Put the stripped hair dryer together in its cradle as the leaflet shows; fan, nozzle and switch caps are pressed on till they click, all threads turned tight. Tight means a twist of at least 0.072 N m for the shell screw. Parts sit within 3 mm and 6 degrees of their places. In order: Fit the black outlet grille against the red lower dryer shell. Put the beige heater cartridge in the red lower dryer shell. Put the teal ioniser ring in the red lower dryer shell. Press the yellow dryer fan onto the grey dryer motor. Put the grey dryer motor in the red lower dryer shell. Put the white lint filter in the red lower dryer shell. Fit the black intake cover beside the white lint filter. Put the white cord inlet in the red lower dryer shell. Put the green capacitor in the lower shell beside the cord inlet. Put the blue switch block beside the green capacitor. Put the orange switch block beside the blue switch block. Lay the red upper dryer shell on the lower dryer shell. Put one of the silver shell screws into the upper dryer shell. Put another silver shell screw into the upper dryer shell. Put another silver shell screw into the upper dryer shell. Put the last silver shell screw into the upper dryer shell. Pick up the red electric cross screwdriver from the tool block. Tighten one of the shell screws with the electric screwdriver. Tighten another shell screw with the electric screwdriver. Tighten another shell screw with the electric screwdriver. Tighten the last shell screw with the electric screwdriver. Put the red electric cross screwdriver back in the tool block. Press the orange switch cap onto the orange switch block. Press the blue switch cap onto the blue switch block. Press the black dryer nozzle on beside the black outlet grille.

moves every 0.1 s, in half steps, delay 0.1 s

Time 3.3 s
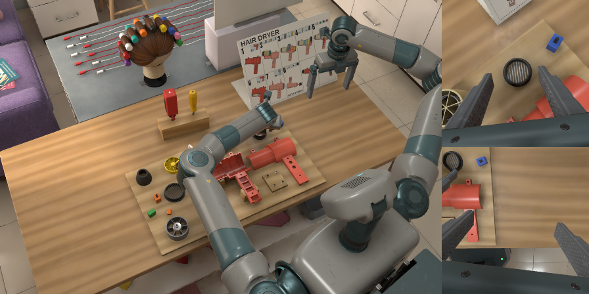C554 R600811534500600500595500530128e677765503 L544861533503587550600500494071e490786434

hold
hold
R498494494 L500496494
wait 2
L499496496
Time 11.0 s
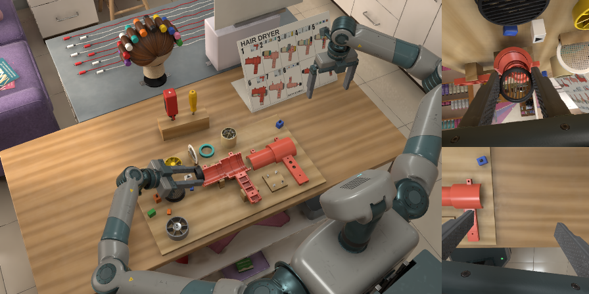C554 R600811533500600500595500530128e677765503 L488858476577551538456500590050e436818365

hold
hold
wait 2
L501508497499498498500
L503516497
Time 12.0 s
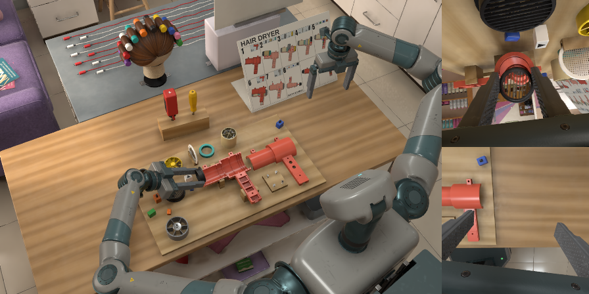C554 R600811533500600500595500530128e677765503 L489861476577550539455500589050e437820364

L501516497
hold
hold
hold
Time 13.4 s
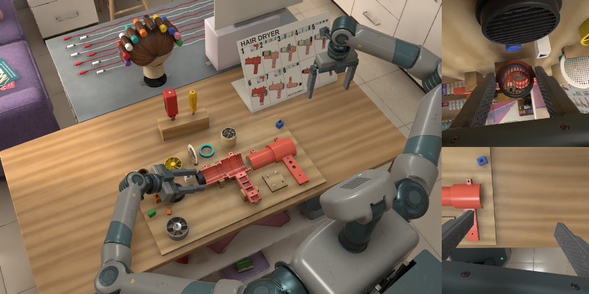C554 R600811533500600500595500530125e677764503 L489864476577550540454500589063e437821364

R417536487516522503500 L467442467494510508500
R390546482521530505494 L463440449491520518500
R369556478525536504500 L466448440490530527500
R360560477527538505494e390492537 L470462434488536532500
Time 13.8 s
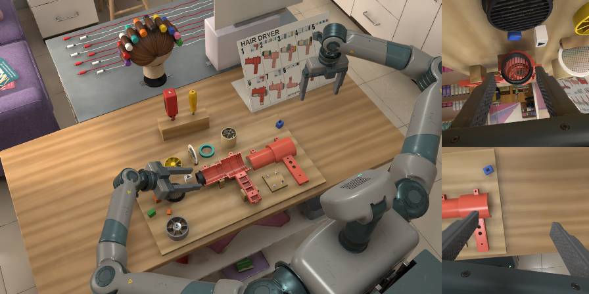C554 R588816532499600508598499519114e668764507 L484856472576555534459500591063e435814363

R359562478527540503500e368488536 L472470433487538536500
R359562478529540503494e354490532 L474474433488538538500e492426524
R358562476528540501500e341494529 L474474433491540539500
R360564475528540501494e327498521 L472474433493540539500
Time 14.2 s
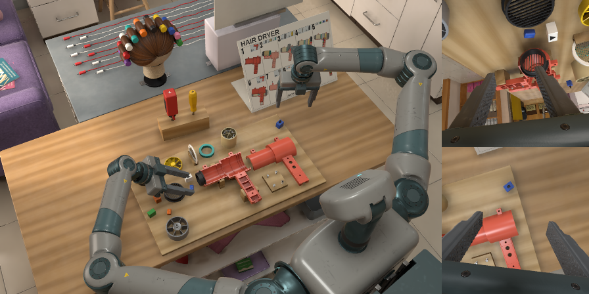C554 R567826529502598522600499497102e648762512 L480851462570570517477500597063e433803366

R360562475529540498500e316506512 L472474433495540540500
R362564477528540496494e305514501 L471474436497540539500
R362562477528540494500 L471474436499538540500
R362562475528538494494 L469474437501538540500
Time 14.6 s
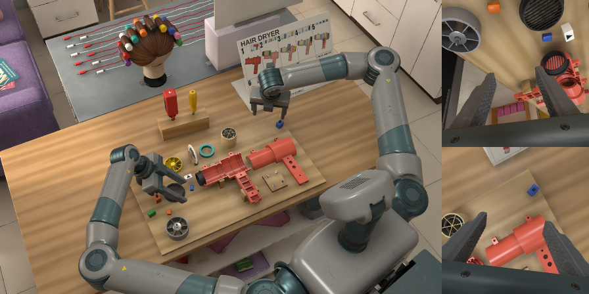C554 R545836526510593534597499476090e619763513 L476848452556583502498499600063e432794366

R364560474527538493500 L470474439501538540500
R367562473526538491496 L470472440503540539500
R374564475526538491500 L471470442505540538500
R388566476522534490500 L472470444509540537500
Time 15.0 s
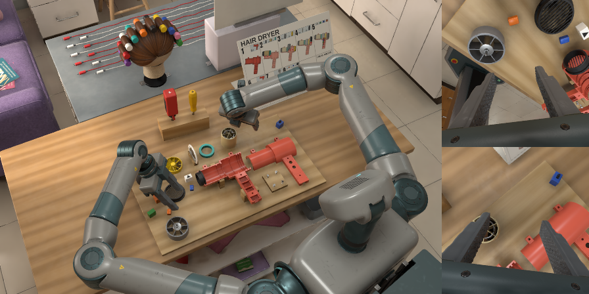C554 R524846522522587543590499456080e588769506 L471844443537593494518499598063e431787363

R419566482517524494500 L472470444511538538500
R452560490511514496500 L472470446513538538500
R482542496 L473470448513538536500
R496524499 L477470453514536533500
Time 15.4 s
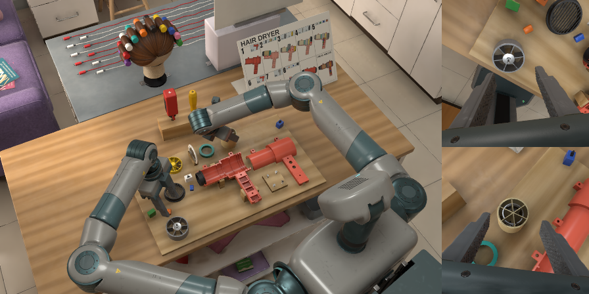C554 R512856520532582547583499445080e571777498 L466840435517598494538499593063e429781357

L480474461512530528500
L485480469509522520500
L491486482507514513500
hold
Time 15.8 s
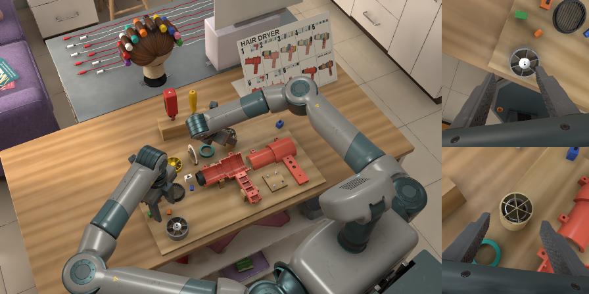C554 R511858520532582548583500445080e571778498 L463837429502600499552500586063e429779352

hold
hold
hold
hold
hold
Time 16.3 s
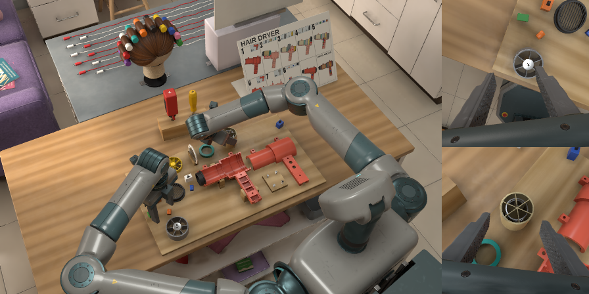C554 R511858520532582548583500445080e571778498 L462836428500600500554500584063e429779351

R504498501
R507498502 L504498501
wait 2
R504498501
hold
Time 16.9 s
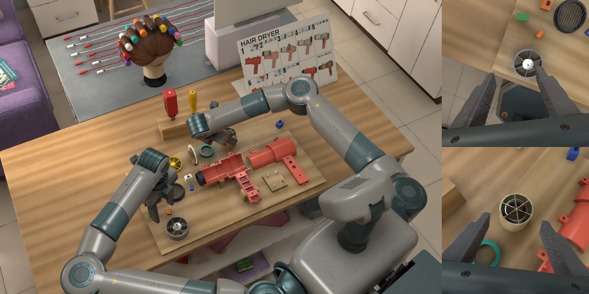C554 R512858520532582548583500445080e571778498 L463836429500600500554500584063e429779351

hold
R506514504
R510528511
R515548518
R517554524
R516552522
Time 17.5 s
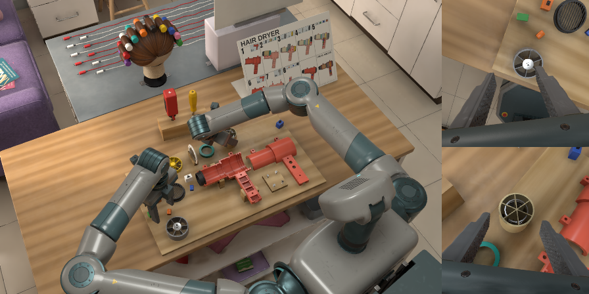C554 R513862522532582548583500445080e572781499 L463836429500600500554500584063e429779351

R515542518
R510526511
R508512506
hold
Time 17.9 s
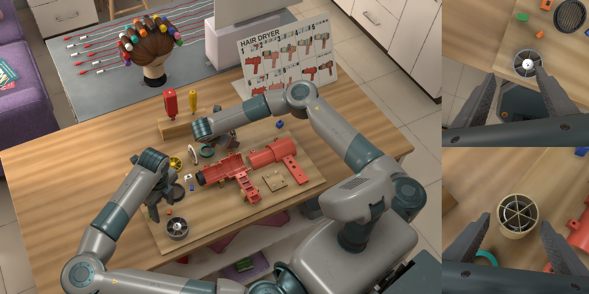C554 R514869525532582548583500445080e573785500 L463836429500600500554500584063e429779351

hold
hold
R502498499500500500471
hold
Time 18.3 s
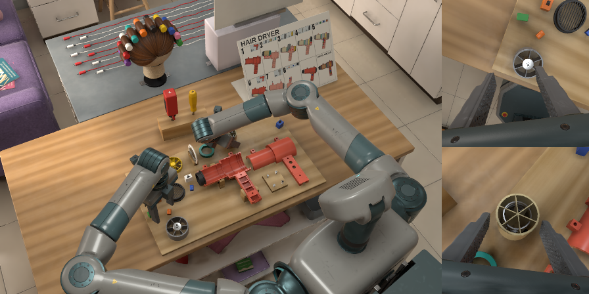C554 R515869525532582548583500445077e573785500 L463836429500600500554500584063e429779351

hold
hold
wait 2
R504476499499500503500
R502454495497500503500
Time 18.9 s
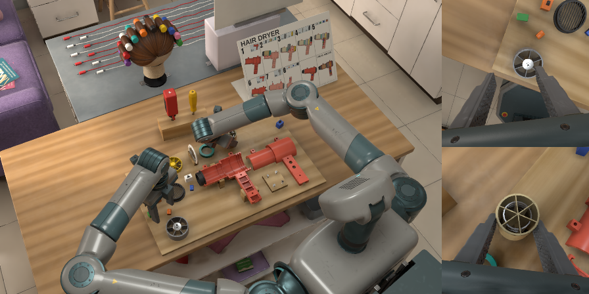C554 R515869525532582548583500445058e573785500 L463836429500600500554500584063e429779351

R499434485488504508500
R496428470478510516500
R492432460468514522500
R491440450463516526500
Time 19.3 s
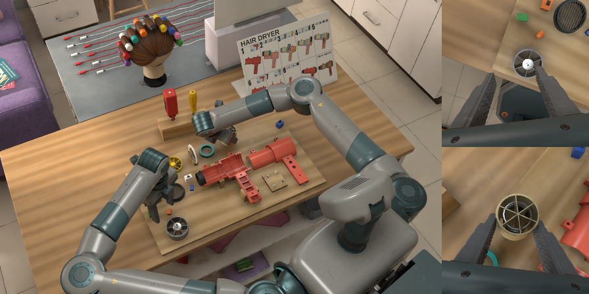C554 R514860522529586542582500443058e578779502 L463836429500600500554500584063e429779351

R488444449461516529500
R488448447462516530500
R486454448463516532500
R488462447461516533500
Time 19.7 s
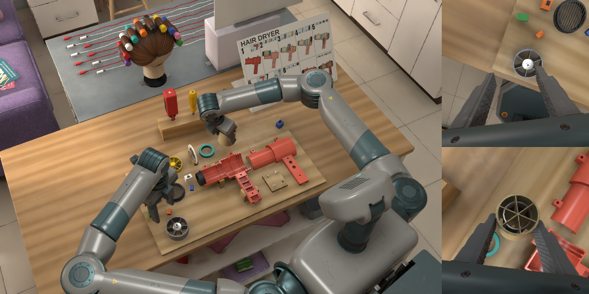C554 R512852515518596522577500436058e586776506 L463836429500600500554500584063e429779351

R486470448461516535500
R486478448463516534500
R484484448464516536500
R484490448464516536500
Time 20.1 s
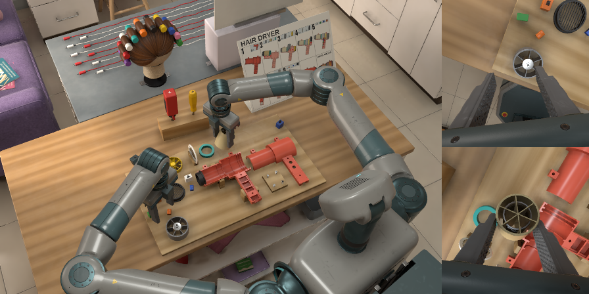C554 R509848507501600502571500430058e595779510 L463836429500600500554500584063e429779351

R484494448465516538500
R483494451467516537500
R483494451467516539500
R483492451469518539500
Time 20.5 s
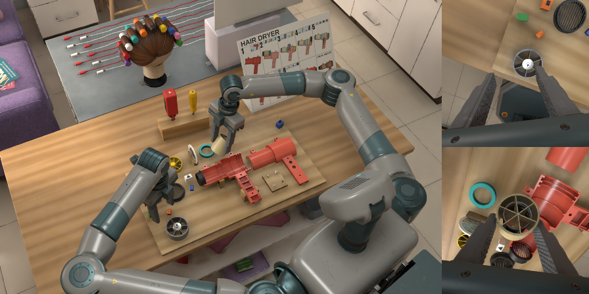C554 R507847499482597485565500424058e605786513 L463836429500600500554500584063e429779351

R483492451470518540500e570554511
R483490451470516540500
R483490453470516542500
R483488453470516542500
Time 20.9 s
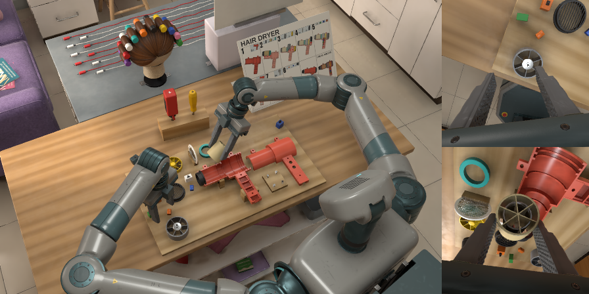C554 R503847492461588473558500418058e616794515 L463836429500600500554500584063e429779351

R484488455472516542500
R484488455472516542500
R485490457475516543500
R485498459477514542500
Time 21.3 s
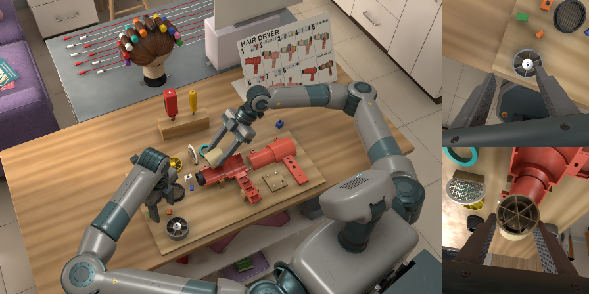C554 R501845485441573465551500414058e626804514 L463836429500600500554500584063e429779351

R491520469482512532500
R495544479488508521500
R499558490
R500558494
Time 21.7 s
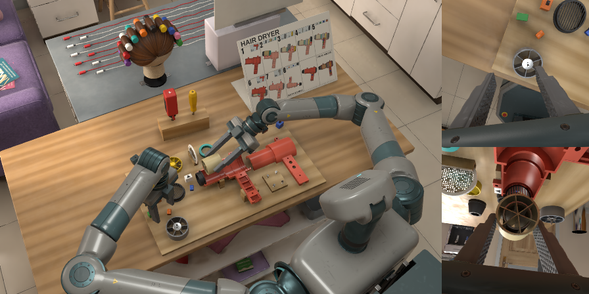C554 R499849481428559463545500411058e633814512 L463836429500600500554500584063e429779351

R501540497
R501522497
hold
hold
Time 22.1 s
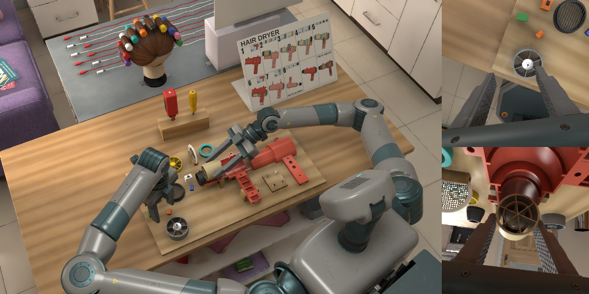C554 R499855481427558463545500411058e633817511 L463836429500600500554500584063e429779351

hold
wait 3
R499498498
hold
hold
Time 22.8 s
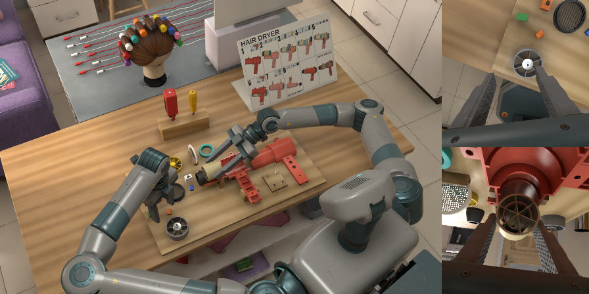C554 R499855481427558463545500411058e633818511 L463836429500600500554500584063e429779351

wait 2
R499506498
R499516498501500502500
R499524498e494514496
R499524498e497512497
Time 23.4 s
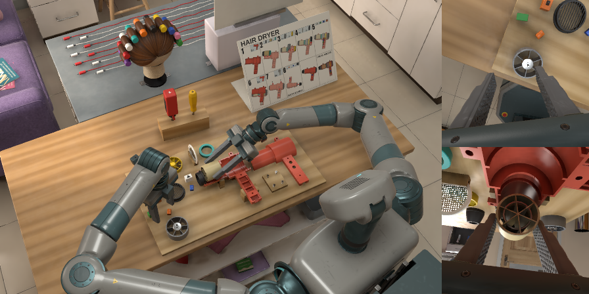C554 R498857480427558463545500411058e633819511 L463836429500600500554500584063e429779351

R500516500e495508498
Re496502499
hold
hold
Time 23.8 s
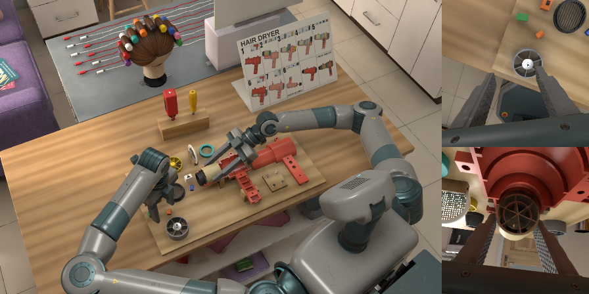C554 R498860481427557463545500411058e632819511 L463836429500600500554500584063e429779351

hold
R501498497500500500513
hold
hold
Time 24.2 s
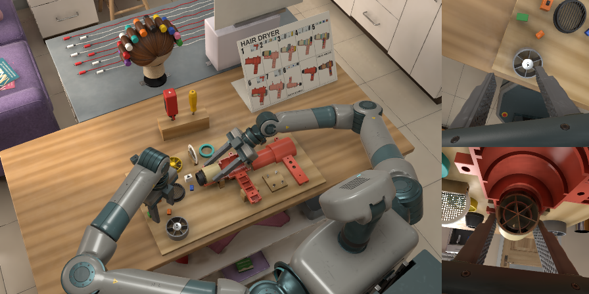C554 R498860481427557463545500411071e632819511 L463836429500600500554500584063e429779351

hold
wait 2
R504494499
R512476504
R520456510501500497500
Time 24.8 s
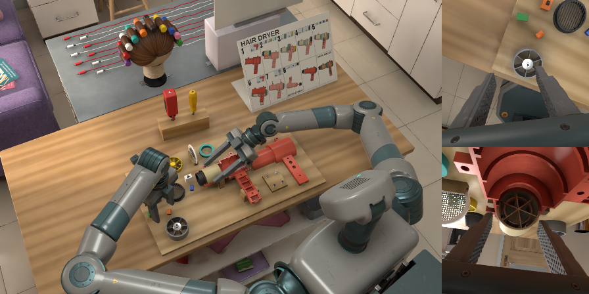C554 R498859481427557463545500411071e633819511 L463836429500600500554500584063e429779351

R523444522506500487500
R515444531513500476503
R504458537517500464500
R493474539521500458500
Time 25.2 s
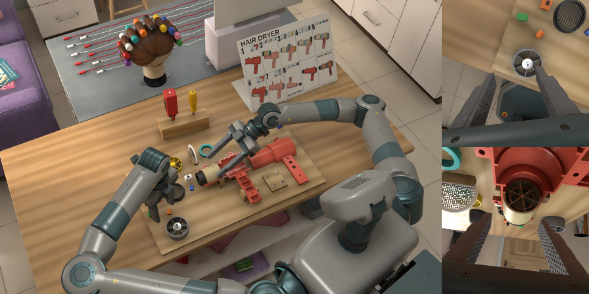C554 R501851485432565466545500411074e631810513 L463836429500600500554500584063e429779351

R486486539524500453500
R484490540526500453500
R486494539525500451500
R486494539525500451503
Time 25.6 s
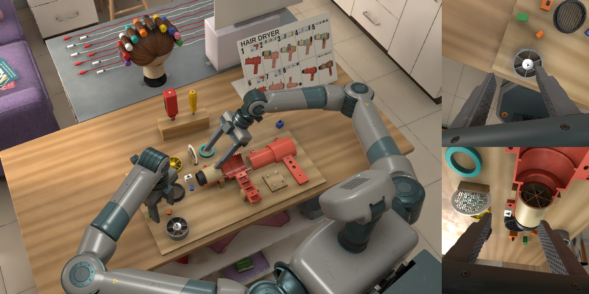C554 R498850491450583475545500411074e617798514 L463836429500600500554500584063e429779351

R486498539525500451500
R486500539525500451504
R486500539526500453500
R486500539526500453500
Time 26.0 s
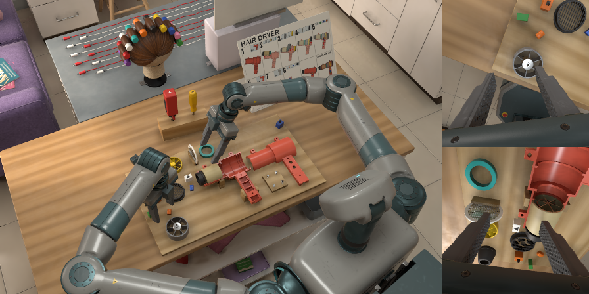C554 R496850497473595486545499411078e599788511 L463836429500600500554500584063e429779351

R486502539526500453500
R486504539526502453500
R487508541525502451500
R487510541528500452500
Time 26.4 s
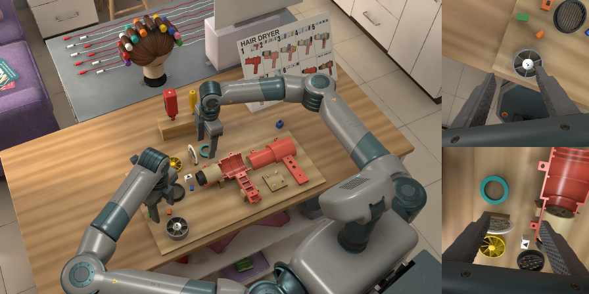C554 R493851503498600498545499411078e580781504 L463836429500600500554500584063e429779351

R489514540527500450500
R489516540528500452500
R488522538526500455500
R489530534523500458500
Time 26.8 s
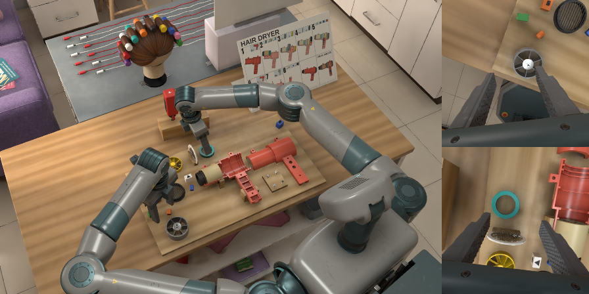C554 R491854509523597511545499411078e560781490 L462836429500600500554500584063e429779351

R493538524517500471500
R498542513
R502534506506498492500
R505522502503498497500
